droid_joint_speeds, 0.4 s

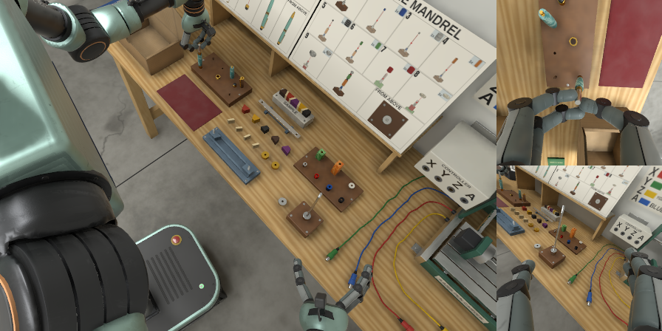R joints -41 58 102 -14 25 119, 408 -351 194, 75 55 -36, 66 -65 39, 126, tips 0 -75 146, 12 74 147, -12 74 147. L joints 19 25 73 21 -93 1, 507 431 111, 0 4 -100, -99 -15 0, 0, tips 0 8 130, 12 -11 132, -12 0 128. Torso joints 931. Base. Camera 170 -336 927, 27 35 -90, 84 -54 4

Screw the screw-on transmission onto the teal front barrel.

[0.00, 0.00, 0.00, 0.00, 0.00, 0.00, 0.00, 0.000, 0.000, 0.000, 0.000, 0.000, 0.000, 0.000, 0.000, 0.000, -0.04, 0.01, 0.05, 0.03, -0.01, 2.03, 1.00, 0.000, 0.000, 0.000, 0.000, 0.000, 0.000, 0.000, 0.000, 0.000, 0.000, 0.000, 0.000, 0.000]
